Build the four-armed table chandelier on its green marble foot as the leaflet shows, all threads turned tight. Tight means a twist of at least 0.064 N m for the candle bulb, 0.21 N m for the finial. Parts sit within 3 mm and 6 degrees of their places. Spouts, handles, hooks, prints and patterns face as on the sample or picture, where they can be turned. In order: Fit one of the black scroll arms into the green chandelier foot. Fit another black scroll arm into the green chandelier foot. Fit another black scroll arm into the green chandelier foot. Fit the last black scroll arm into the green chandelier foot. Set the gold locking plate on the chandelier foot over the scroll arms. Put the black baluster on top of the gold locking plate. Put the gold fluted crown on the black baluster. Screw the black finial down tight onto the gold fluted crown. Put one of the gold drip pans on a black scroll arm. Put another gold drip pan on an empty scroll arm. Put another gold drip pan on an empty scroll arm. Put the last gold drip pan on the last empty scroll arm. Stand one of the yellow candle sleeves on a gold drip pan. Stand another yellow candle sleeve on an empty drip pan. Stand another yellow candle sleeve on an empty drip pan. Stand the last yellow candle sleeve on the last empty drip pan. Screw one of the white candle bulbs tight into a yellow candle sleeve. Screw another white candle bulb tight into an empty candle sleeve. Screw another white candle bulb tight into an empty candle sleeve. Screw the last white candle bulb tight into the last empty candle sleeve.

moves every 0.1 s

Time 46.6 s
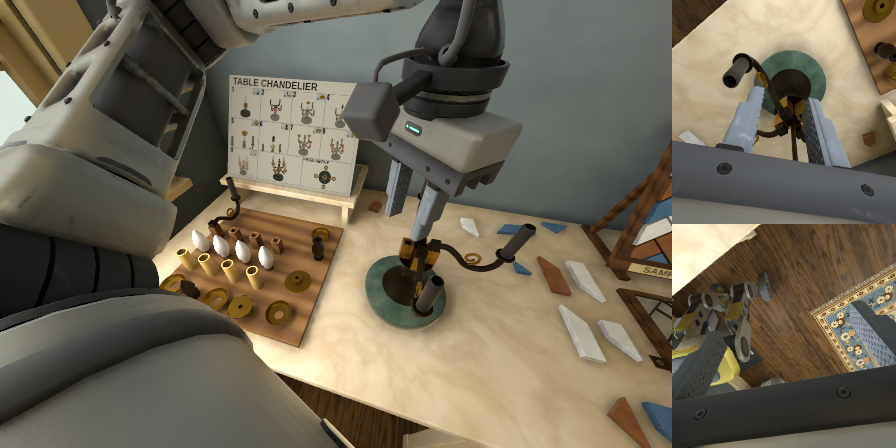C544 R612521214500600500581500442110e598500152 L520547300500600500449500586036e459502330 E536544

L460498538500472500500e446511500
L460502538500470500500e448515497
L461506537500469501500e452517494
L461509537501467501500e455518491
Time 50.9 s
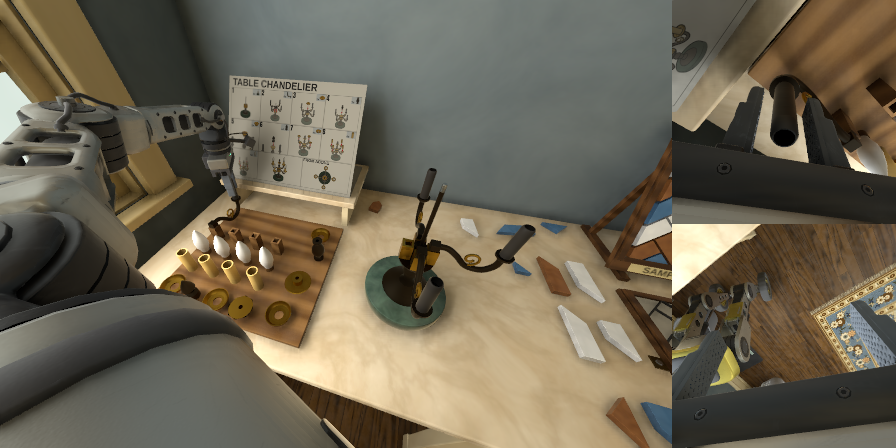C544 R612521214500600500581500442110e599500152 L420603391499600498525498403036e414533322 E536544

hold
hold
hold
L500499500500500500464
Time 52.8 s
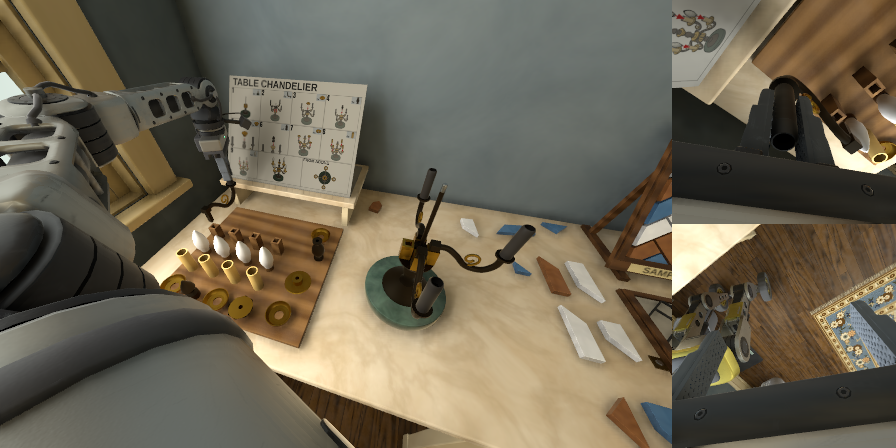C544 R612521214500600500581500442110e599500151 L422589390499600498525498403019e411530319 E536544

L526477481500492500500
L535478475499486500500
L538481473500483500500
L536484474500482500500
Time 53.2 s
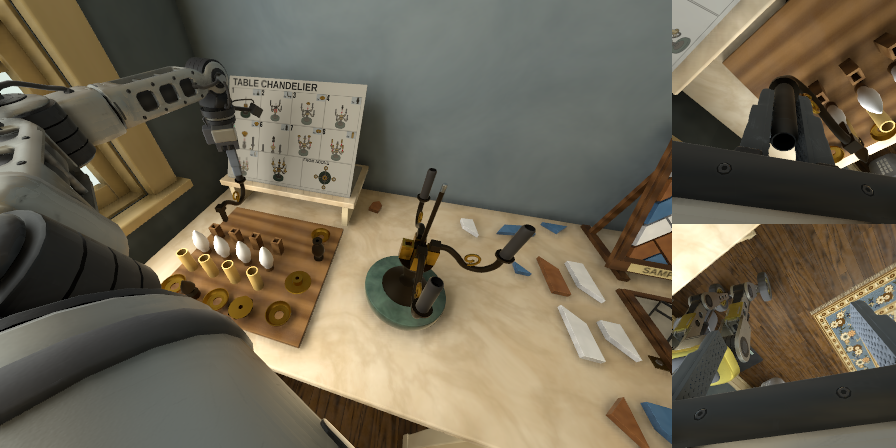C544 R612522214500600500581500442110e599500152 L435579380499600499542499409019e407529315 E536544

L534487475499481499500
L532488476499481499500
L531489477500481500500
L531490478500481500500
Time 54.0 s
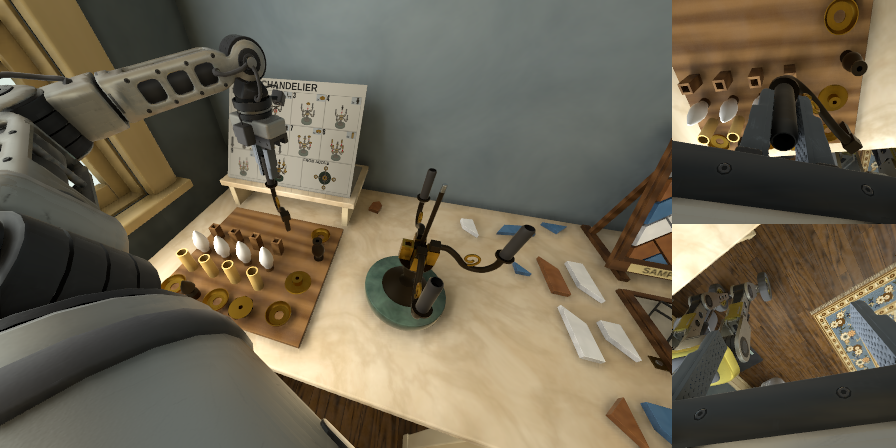C544 R612521214500600500581500442110e599500152 L463570361500600500585500447019e408527316 E536544

L528491479499481500500
L528490479500481500500
L529490479500481500500
L530491479500482500500
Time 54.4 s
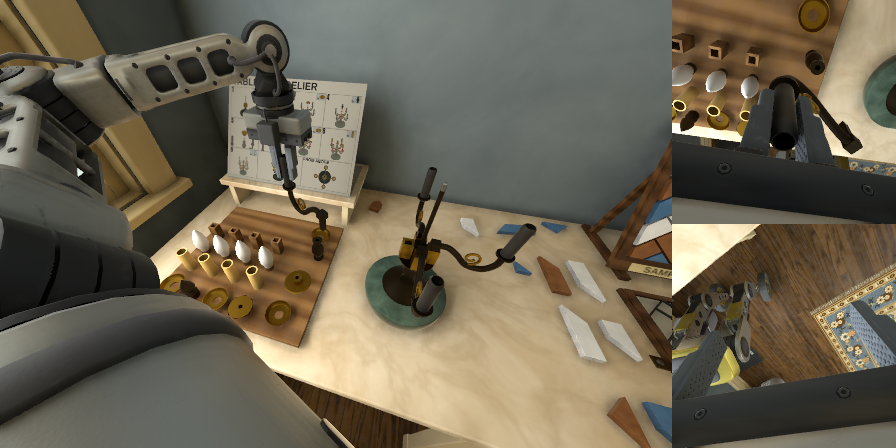C544 R612521214500600500581500442110e598499152 L476565352500600500596500473019e413523320 E536544

L531491478500482500500
L532491477500481500500
L534492475500481500500
L536493474499481499500e526484511
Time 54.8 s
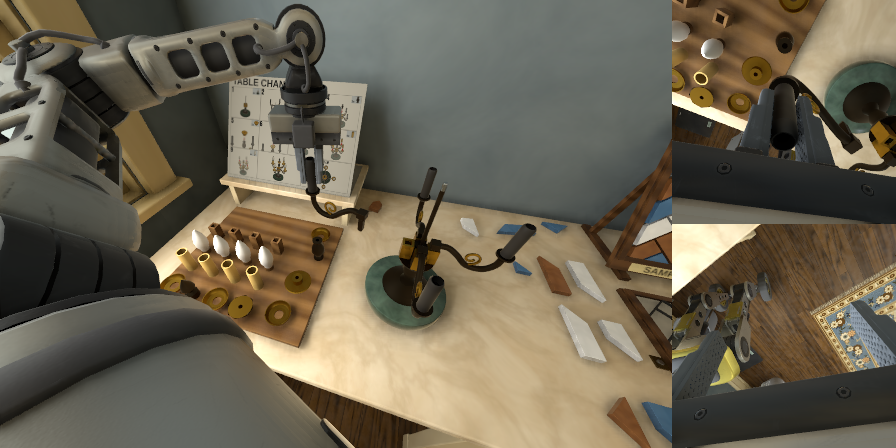C544 R612521214500600500581500442110e598499152 L491562341500600500600500501019e421518325 E536544

L539496474499482499500e530483511
L539499475500484500500e534485511
L531503481500490500500e528490508
L519506489500495499500e517495504
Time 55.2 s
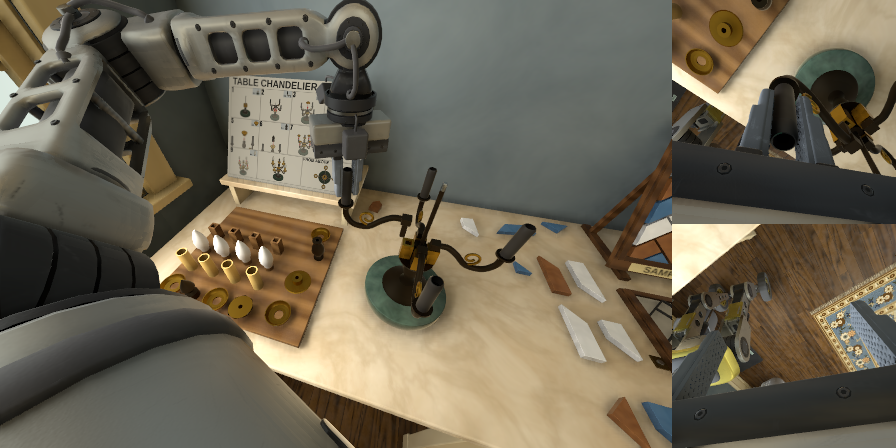C544 R612521214500600500581500442110e598500152 L507561331500600500597500523019e435512330 E536544

L508504496
L502501499
hold
hold
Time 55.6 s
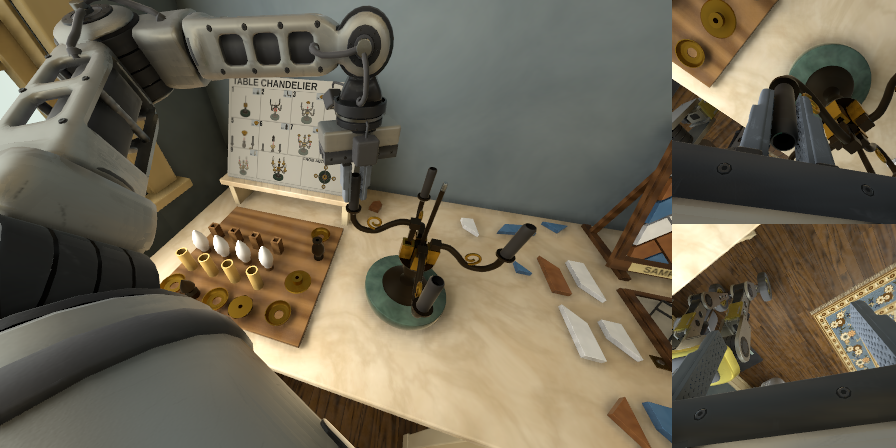C544 R612521214500600500581500442110e598499152 L509563330500600500597500525019e437511330 E536544

L500503500499500500500
L500507500
L500509500
L500510500
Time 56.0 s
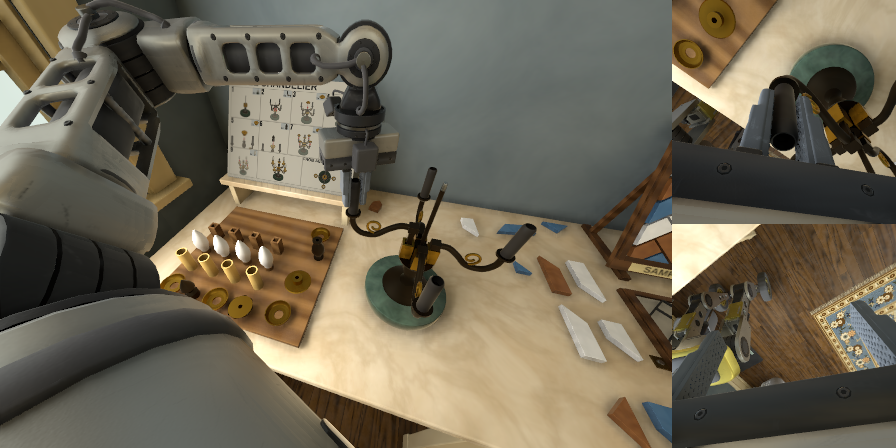C544 R612521214500600500581500442110e598499152 L509566330500600499597500525019e437513331 E536544

L500514500
L501518500
L501515500
L500510500
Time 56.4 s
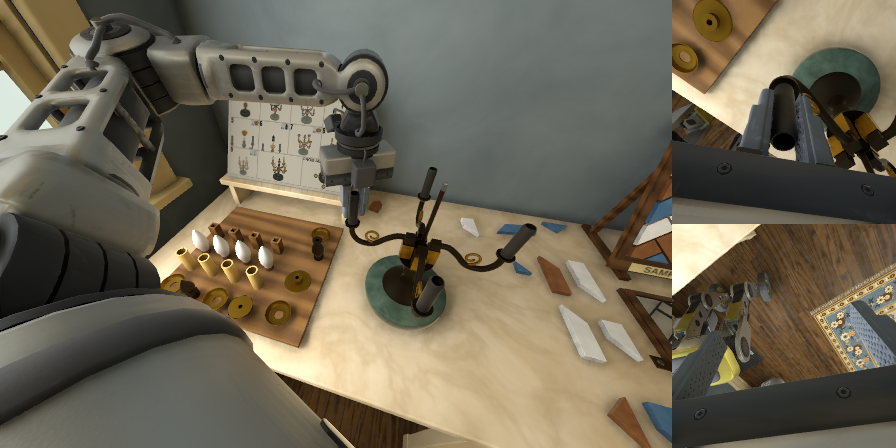C544 R612521214500600500581500442110e598499152 L509573330500600499597500525019e437515331 E536544

hold
L500501499
hold
hold
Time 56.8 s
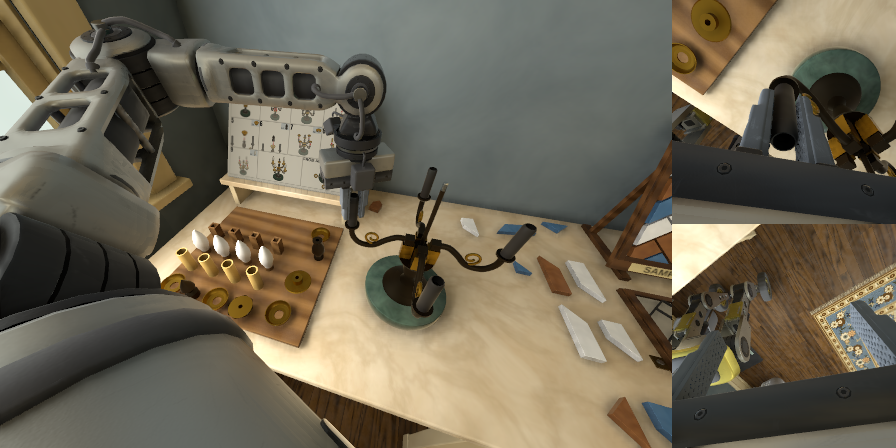C544 R612521214500600500581500442110e598499152 L509573330501600499597500525019e437516331 E536544

L501500500500501501517
hold
hold
hold
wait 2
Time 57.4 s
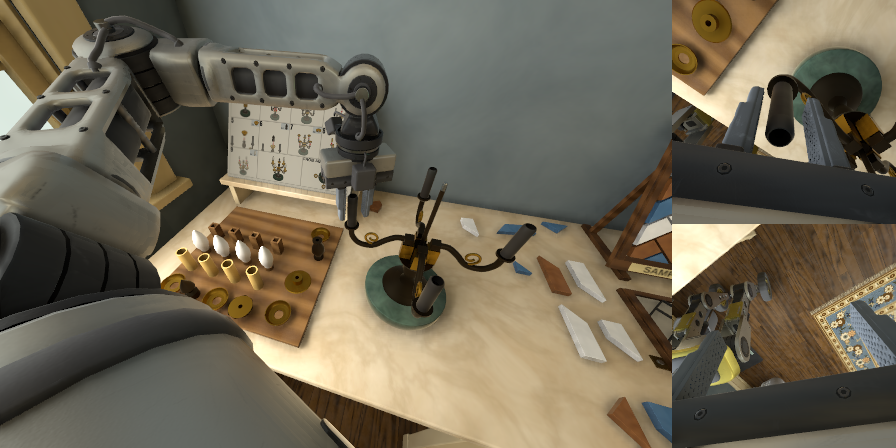C544 R612521214500600500581500442110e598499152 L509573330500600499597500524036e437515332 E536544

L500495500500500500507
L500489500
L500486500
L500485500
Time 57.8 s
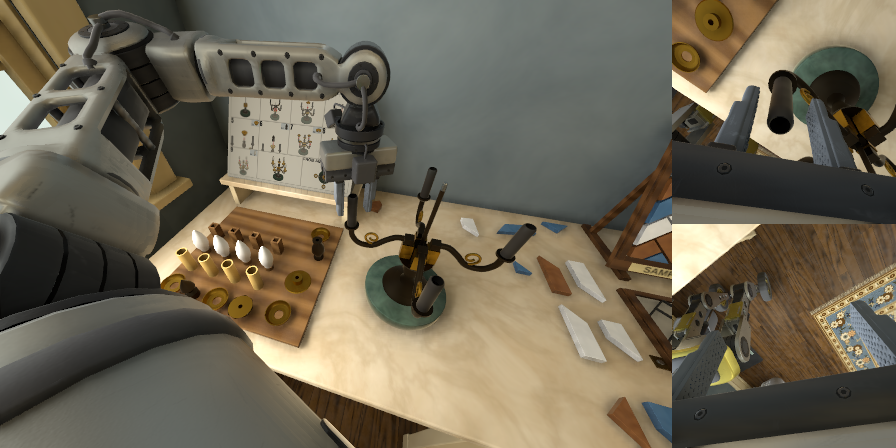C544 R612521214500600500581500442110e598499152 L509569330500600499597500524043e437514331 E536544

L500484500
L499483500
L496481499
L490479498
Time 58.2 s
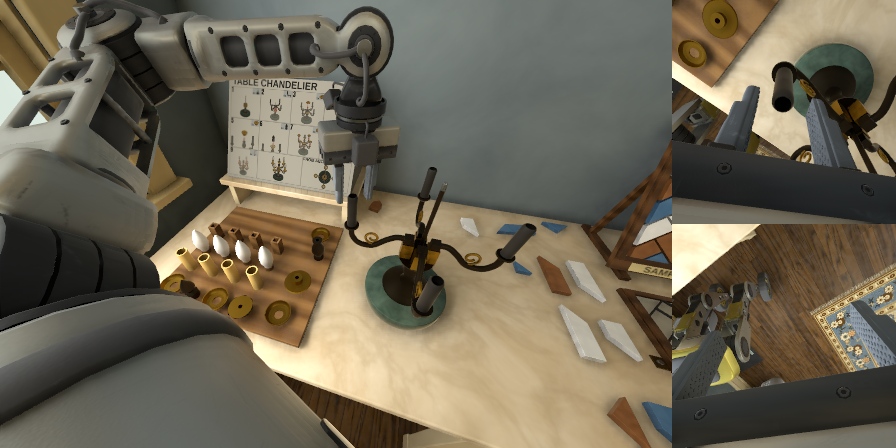C544 R612521214500600500581500442110e598499152 L508562330500600500597500524043e436512330 E536544

L475485497503498500500
L460496496506496501500
L454513497508495503500
L457529499510495504500
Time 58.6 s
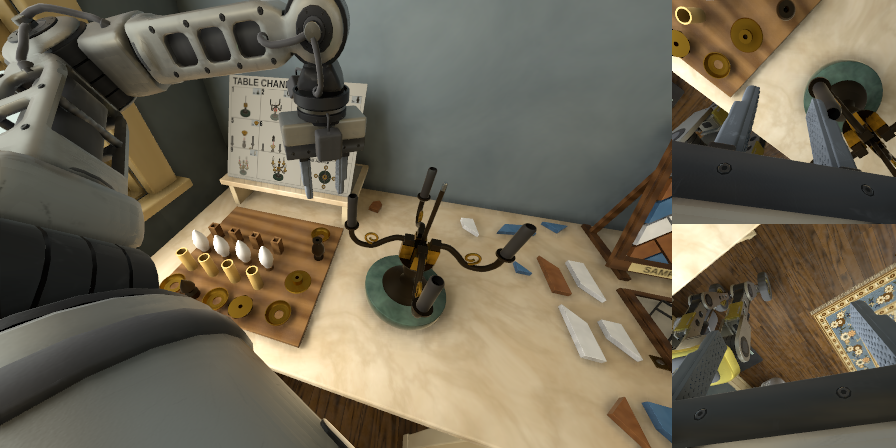C544 R612521214500600500581500442110e599499152 L493560328498600508596500529043e423515325 E536544

L468541502512494504500e474519489
L478548504512494504500e486515494
L485551504512494505500
L490552504513493505500
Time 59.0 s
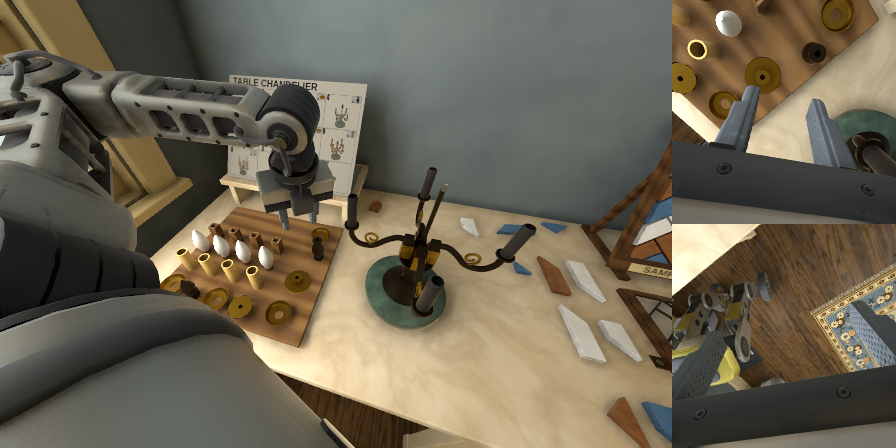C544 R612521214500600500581500442110e598500152 L482581330490596525593500538043e416523323 E536544

L493553502512493505500
L493552499511494505500
L491550495510495504500
L489546491509496503500
